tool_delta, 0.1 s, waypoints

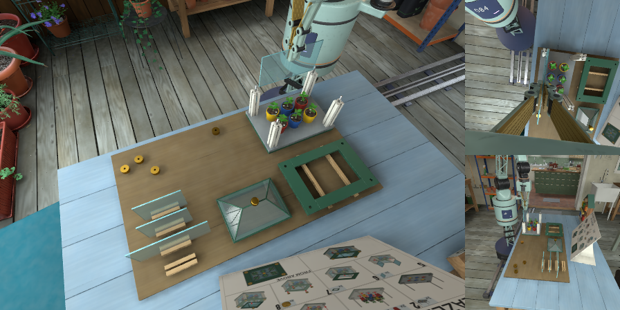R 169 431 588, 0 100 0, 39 0 -92, 2. Base. Camera 680, -1 86 50, 100 1 0

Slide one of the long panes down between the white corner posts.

R499501515501500500498 B500500500
